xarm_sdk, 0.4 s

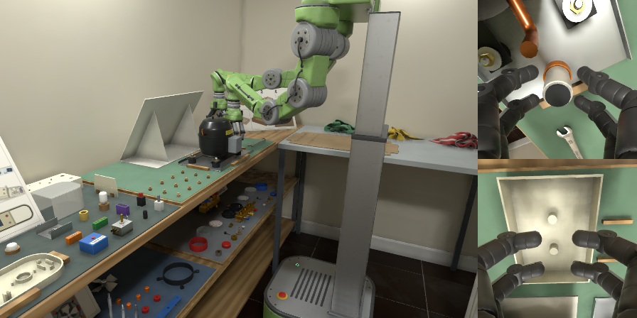R 653 -232 898, -1 -1 -100, -100 1 1, 28, tips 18 -22 131, 18 22 130, -18 22 131, -18 -22 131. L 479 -38 885, 1 1 -100, 87 -50 1, 40, tips 18 28 146, 18 -28 146, -18 -28 146, -18 28 147. Base. Camera -165 1311 1248, 39 -87 -29, -91 -42 2
right.set_servo_cartesian([652.9, -232.0, 898.2, 179.5, -0.4, -90.3])
right.set_gripper_position(188)
right.move_thumb(18.4, -21.9, 130.5)
right.move_index(18.4, 22.0, 130.4)
right.move_middle(-18.4, 21.6, 130.8)
right.move_ring(-18.4, -21.9, 130.6)
left.set_servo_cartesian([479.1, -38.2, 884.9, 179.6, -0.9, 60.2])
left.set_gripper_position(269)
left.move_thumb(18.5, 28.0, 146.4)
left.move_index(18.4, -27.9, 146.3)
left.move_middle(-18.4, -28.5, 146.3)
left.move_ring(-18.4, 28.0, 146.5)
base.move(0.0, 0.0, 0.0)

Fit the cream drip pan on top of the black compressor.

right.set_servo_cartesian([659.1, -224.3, 898.9, 180.0, -0.2, -90.3])
right.set_gripper_position(190)
right.move_thumb(18.6, -21.7, 130.4)
right.move_index(18.4, 21.5, 131.0)
right.move_middle(-18.4, 21.8, 130.9)
right.move_ring(-18.4, -21.9, 130.7)
left.set_servo_cartesian([479.0, -38.3, 885.0, 179.6, -0.9, 60.2])
left.set_gripper_position(267)
left.move_thumb(18.5, 27.8, 146.4)
left.move_index(18.4, -27.7, 146.3)
left.move_middle(-18.4, -28.9, 146.3)
left.move_ring(-18.4, 27.6, 146.5)
base.move(0.1, -0.1, 0.0)
